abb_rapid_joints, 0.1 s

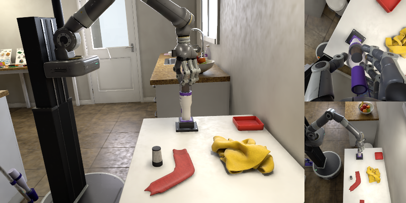R joints -13 45 -28 86 7 64 11, 679 -65 249, 0 0 -100, 64 -77 0, 51, tips 0 -33 175, 30 26 177, 0 41 178, -30 25 177. Torso joints 886. Camera 750 -1204 496, -20 94 -29, 98 18 -7
MoveAbsJ [-13.4,45.0,-28.5,86.1,6.6,64.3,10.8], vmax, fine, tool0;
g_MoveTo 51.0;
Set_thumb [0.0,-33.3,175.1];
Set_index [30.3,25.8,177.0];
Set_middle [0.0,41.0,178.2];
Set_ring [-30.3,25.2,176.8];
Set_torso [886.1];

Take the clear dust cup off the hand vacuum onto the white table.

MoveAbsJ [-9.1,43.7,-22.1,85.6,1.3,63.9,-9.0], vmax, fine, tool0;
g_MoveTo 36.3;
Set_thumb [0.0,-7.8,166.1];
Set_index [30.3,15.6,174.1];
Set_middle [0.0,20.9,174.0];
Set_ring [-30.3,14.7,173.7];
